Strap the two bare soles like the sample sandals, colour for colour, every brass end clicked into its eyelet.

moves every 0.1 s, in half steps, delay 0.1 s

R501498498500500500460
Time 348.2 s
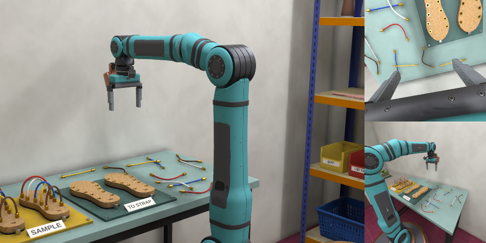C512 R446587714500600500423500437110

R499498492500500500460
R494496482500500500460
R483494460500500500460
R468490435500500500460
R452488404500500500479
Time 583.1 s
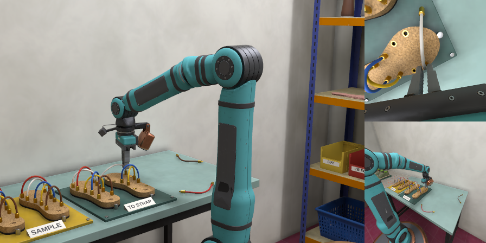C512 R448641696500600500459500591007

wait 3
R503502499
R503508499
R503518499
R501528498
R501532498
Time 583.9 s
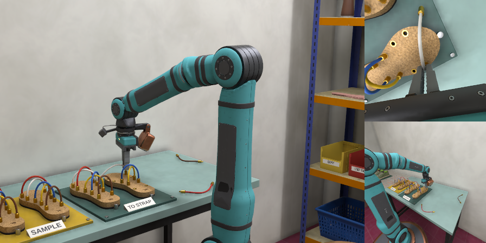C512 R448642696499600500459500591007

R501530498
R501534498
R501538498
R501540498
R501540498
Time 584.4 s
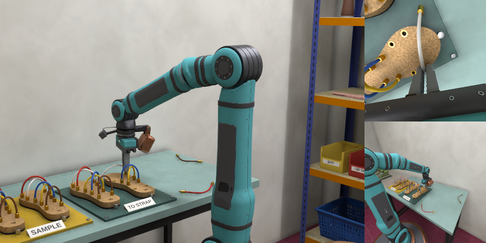C512 R448643696499600501459499591007

hold
hold
hold
R501526498
R501514498
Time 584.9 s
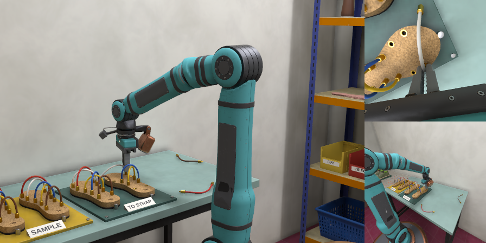C512 R448643696499600501459499591007

R501504498
R501496498
R501494498
hold
hold
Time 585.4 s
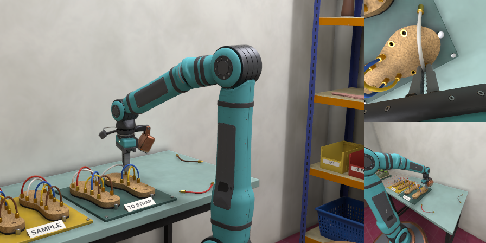C512 R448643696500600500459500591007

R501494498
hold
hold
R501496498500500500517
hold
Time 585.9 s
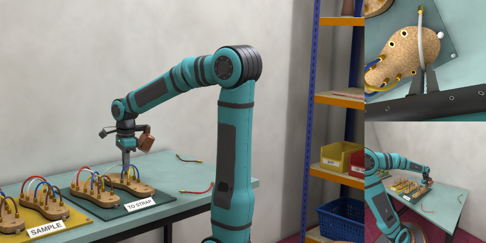C512 R448643696500600500459500591010

hold
hold
R501496498500498500500
R501490498501492498500
R501480498502480496500
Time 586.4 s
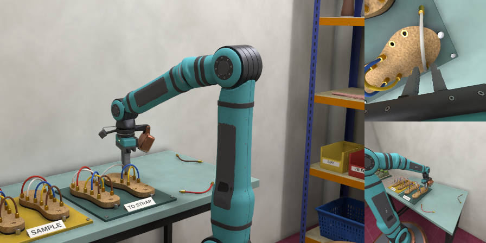C512 R448642696500600500458500591024

R501466498504464495500
R501454498505442494500
R503444499509422491500
R501440498511406490500
R498440499513398490500
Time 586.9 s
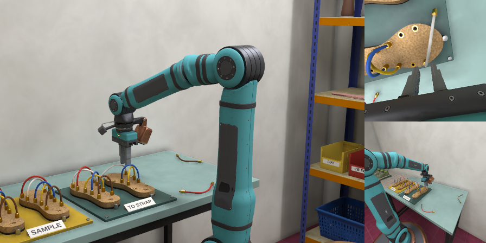C512 R448635696503600504428499570024

R496442499516394490500
R493450498517392493500
R486462494518392495500
R475478490518390498500
R467496489518390500500
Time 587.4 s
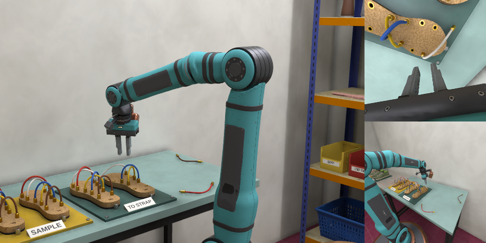C512 R446626695501599517400499507024

R465512488518390503500
R465520489518392505500
R466522488516392510500
R466526489515392512500
R465528489513392514500
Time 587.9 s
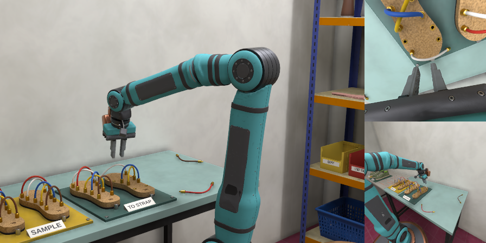C512 R439630693483596522420500439024

R466528489512396514500
R465528490510398516500
R466528491508400517500
R464530488505402518500
R461530489505408517500
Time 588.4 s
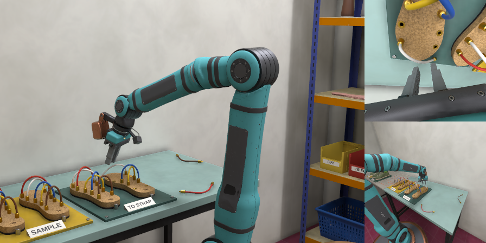C512 R432636691461592506481499402024

R460530488502416516500
R465526490502430514500
R474522492500450510500
R484514495500468506500
hold
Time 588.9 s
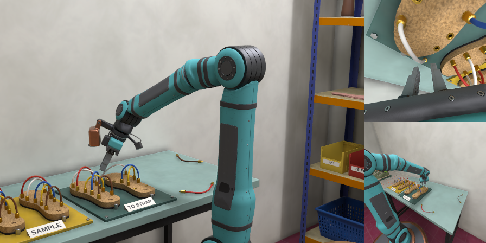C512 R426641690455589491520500402024

R498502498
hold
hold
hold
R502508500
R500518500500502498500
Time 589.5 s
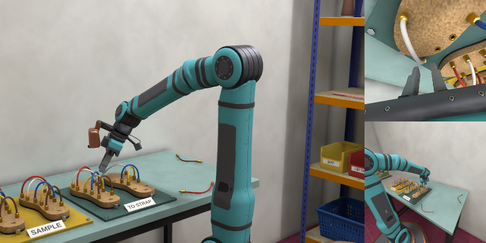C512 R426642690455589490522500402024

R492534498501504496500
R484546497501508494500
R482546496
R485538495
R491524496502502498500
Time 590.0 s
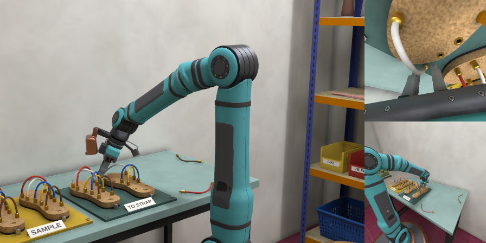C512 R423649690457590492518500402024

R494514497
hold
hold
hold
R502498498500500500476
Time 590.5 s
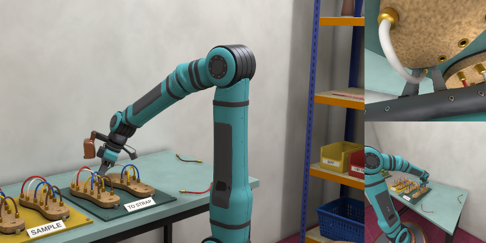C512 R422651689458590493518500402023

hold
hold
hold
R500498500
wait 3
R502494498500496500500
R504488499501490496500
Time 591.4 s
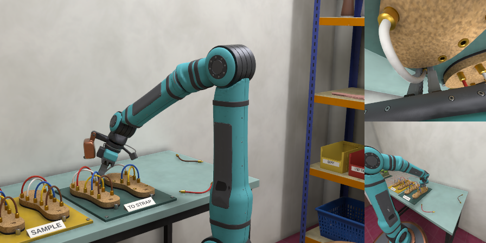C512 R422651689458590492518500402010

R506476499501476492500
R506464501505462485500
R506452501509442477500
R504446499512424472500
R508446496517412470500
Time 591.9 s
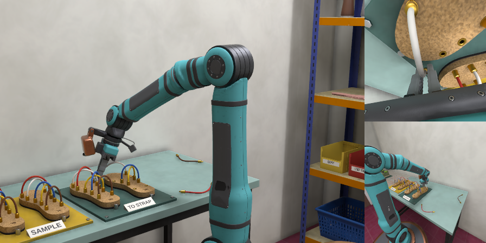C512 R423645689470594487543501410010

R512450493521406470500
R520460487525406471500
R528470482529404475500
R533480477532404478500
R537486476534404483500
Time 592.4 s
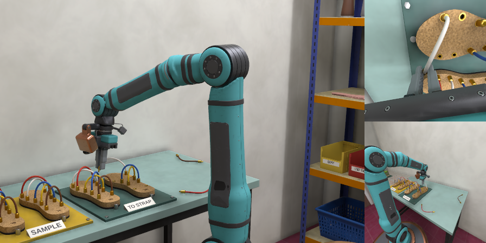C512 R427638687495600492588501452010

R538492473536404487500
R539494472538404492500
R540496471538404497500
R541496471538404501500
R542498470538404506500
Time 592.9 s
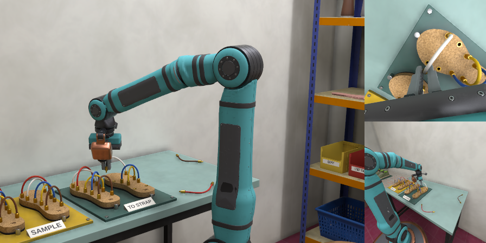C512 R434637682498599515599500513010

R543500469537408511500
R533510476530422512500
R521518485523440512500
R510520494514460508500
R504516498508476505500
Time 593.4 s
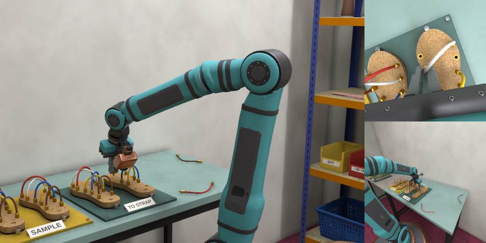C512 R439640678480594529581499559010

hold
R501504498502494501500
hold
hold
hold
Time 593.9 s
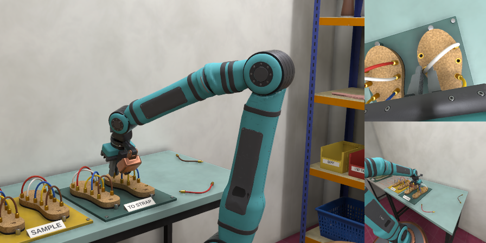C512 R439641678478593529578499563010

hold
R501504498499500502500
R500508500497500500500
R500512500
R500514500497500500500
R501516498
R501518498
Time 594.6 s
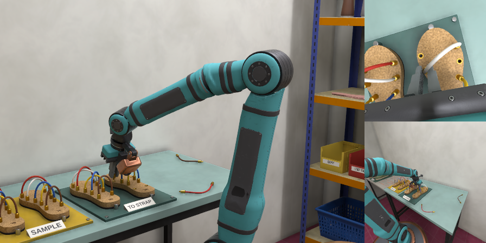C512 R439643678478593528577500563010

R500520500
R500524500
R502524501
R500524503
R500526503
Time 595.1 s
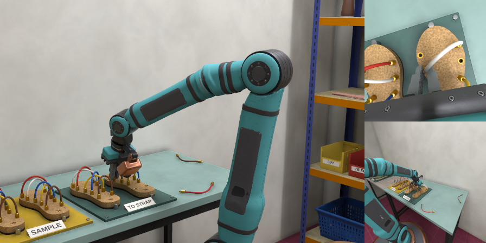C512 R439644678477593528577501563010

hold
R500528503
hold
R499530504
R499530504
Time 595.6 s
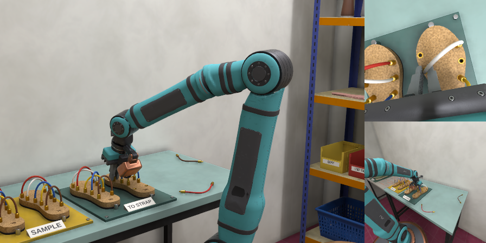C512 R439645678476593528577501563010

R499530504
R499532504
hold
hold
hold
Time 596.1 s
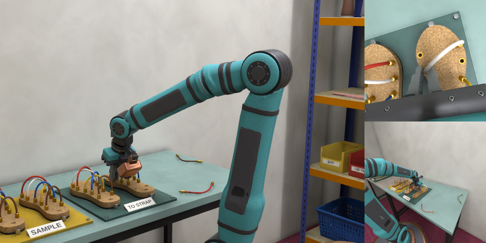C512 R439645678477593528577501563010

R500518503
R500508503
R502502501
R502496501
R502494501
hold
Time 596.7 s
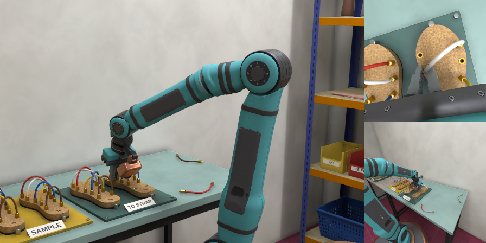C512 R439646678477594527577501563010

hold
hold
R502494501502500501514
hold
hold
hold
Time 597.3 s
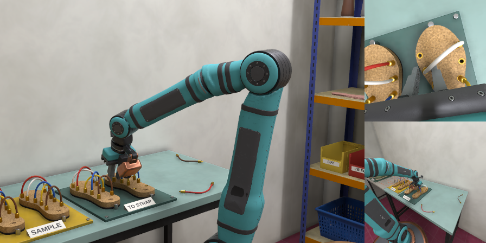C512 R439645678477593527577501563024

R501494498501502498500
R503488497501504498500
R505476494498512499500
R508460491498524499500
R510436490496542499500
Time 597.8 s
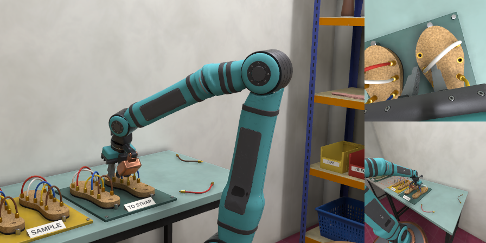C512 R440642677480594528582500558024

R515414493495564496500
R527406499494584498500
R547416505492596498500
R569442511492604499500
R583468514492606500500
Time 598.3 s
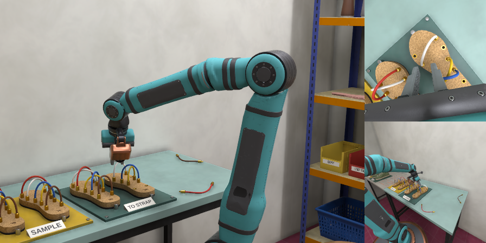C512 R447627678498595530600501506024

R587490515492606499500
R586504515492606500500
R585510515492606501500
R584514515493606504500
R582516515494606505500
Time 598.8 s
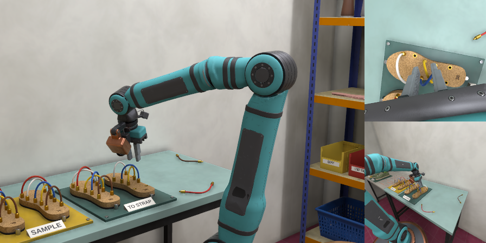C512 R461628681513597521584500446024

R578516514494606506500
R577516513495606507500
R576516514496606507500
R576518512497606508500
R575518514498606508500
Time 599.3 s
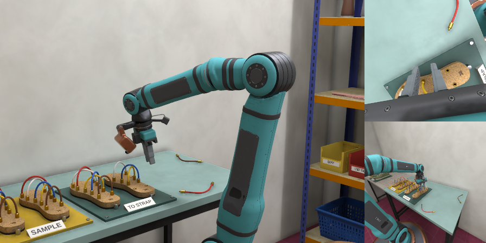C512 R477632684518598505523500403024

R575520513500606508500
R575518514501606508500
R576520514502606508500
R576520513503606508500
R578520513504606509500
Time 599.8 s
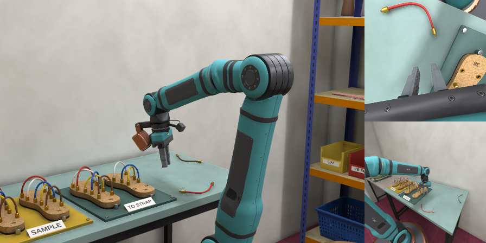C512 R491636687511599494455500411024

R579518513506606508500
R580520513508606505500
R584520515508606504500
R587522516509604503500
R593524517510604503500
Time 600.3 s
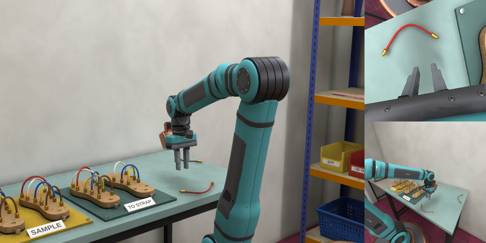C512 R505640689503600493411500454024

R599524517511604501500
R606526518511604500500
R605524517508594500500
R593522516508578499500
R571520511506556498500
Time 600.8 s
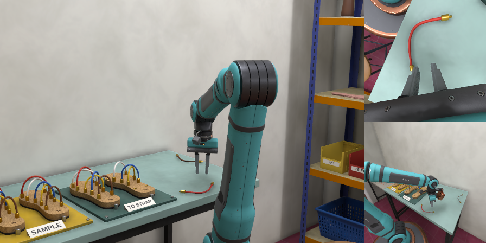C512 R524645693499600498401499517024

R544518507504538497500
R522514505
R509510501501510498500
hold
hold
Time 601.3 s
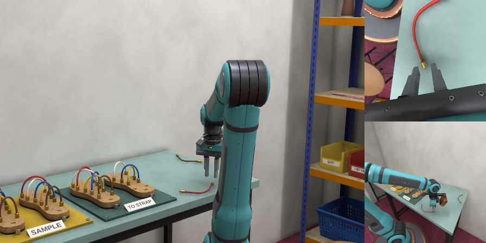C512 R529648694500600500406500534024

hold
hold
R504504499500496500500
R508512497500492500500
R508526497500482500500
R506534498502476499500
